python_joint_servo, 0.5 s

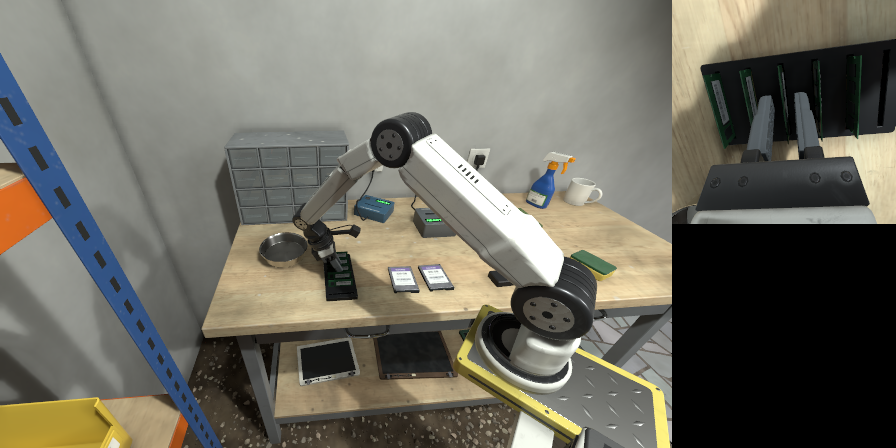R joints 1 53 88 -21 60 148, 562 -65 33, -31 -31 -90, -70 71 0, 18. Camera 167 412 586, 54 -64 -55, -76 -65 0
arm.servo_j([0.012, 0.921, 1.528, -0.368, 1.053, 2.591])
arm.gripper.move(0.018)

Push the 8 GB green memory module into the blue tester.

arm.servo_j([0.012, 0.922, 1.529, -0.368, 1.052, 2.592])
arm.gripper.move(0.000)
